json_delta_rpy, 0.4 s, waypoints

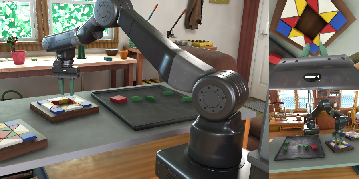R 751 221 926, 0 0 -100, 57 82 0, 33. Base. Camera -445 547 1278, 84 -47 -26, -48 -87 2

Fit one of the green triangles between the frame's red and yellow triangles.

{"arm": {"position": {"x": -16.2, "y": -76.2, "z": 7.6}, "rotation": {"roll": -0.1, "pitch": 0.1, "yaw": -14.8}, "grip": 0.34}}
